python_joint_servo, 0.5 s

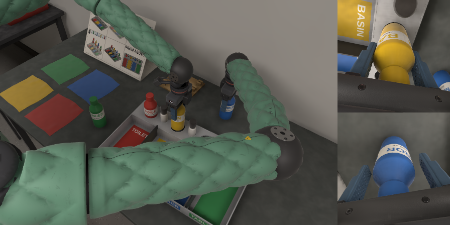R joints 76 39 -94 77 82 -75 -56, 910 -281 84, 0 0 -100, -100 -9 0, 80. L joints 94 7 -115 94 92 -65 1, 694 -174 140, 0 0 -100, 100 9 0, 55. Torso joints 796. Base. Camera 121 -577 922, 52 41 -75, 62 -79 0
right.servo_j([1.328, 0.678, -1.640, 1.336, 1.423, -1.306, -0.977])
right.gripper.move(0.080)
left.servo_j([1.637, 0.129, -2.010, 1.649, 1.599, -1.131, 0.021])
left.gripper.move(0.055)
torso.move(0.796)
base.move(0.000, 0.000, 0.000)

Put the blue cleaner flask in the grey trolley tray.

left.servo_j([1.625, 0.126, -2.015, 1.642, 1.587, -1.126, 0.022])
left.gripper.move(0.045)
